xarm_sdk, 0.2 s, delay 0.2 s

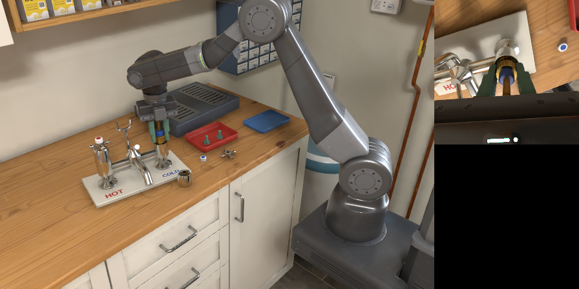R 605 221 117, 0 0 -100, -37 -93 0, 29. Camera -264 785 708, 63 -58 -52, -68 -73 -2
arm.set_servo_cartesian([604.9, 221.4, 117.0, 179.9, 0.1, -22.0])
arm.set_gripper_position(225)

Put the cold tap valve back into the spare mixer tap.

arm.set_servo_cartesian([605.3, 220.7, 114.9, 179.9, 0.1, -73.5])
arm.set_gripper_position(1)
